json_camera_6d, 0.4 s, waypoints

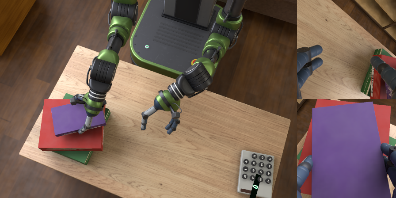R -261 64 1242, -56 41 71, -23 -91 35, 104, tips 0 -60 146, 12 61 147, -12 61 148. L 30 100 1162, -30 80 52, -92 -10 -37, 79, tips 0 49 145, 12 -47 147, -12 -47 147. Camera 1760, -1 -36 -93
{"right": {"position": [-0.261, 0.064, 1.242], "rotation": [-0.794, -0.034, -0.607, -0.227, -0.910, 0.348], "gripper": 0.104, "thumb": [0.000, -0.060, 0.146], "index": [0.012, 0.061, 0.147], "middle": [-0.012, 0.061, 0.148]}, "left": {"position": [0.030, 0.100, 1.162], "rotation": [0.242, 0.591, -0.769, -0.923, -0.104, -0.370], "gripper": 0.079, "thumb": [0.000, 0.049, 0.145], "index": [0.012, -0.047, 0.147], "middle": [-0.012, -0.047, 0.147]}}

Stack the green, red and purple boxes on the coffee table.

{"right": {"position": [-0.301, 0.080, 1.244], "rotation": [-0.815, -0.214, -0.538, 0.013, -0.936, 0.352], "gripper": 0.089, "thumb": [0.000, -0.029, 0.146], "index": [0.012, 0.032, 0.148], "middle": [-0.012, 0.036, 0.149]}, "left": {"position": [0.029, 0.100, 1.162], "rotation": [0.232, 0.597, -0.768, -0.924, -0.112, -0.366], "gripper": 0.079, "thumb": [0.000, 0.049, 0.145], "index": [0.012, -0.047, 0.147], "middle": [-0.012, -0.047, 0.147]}}
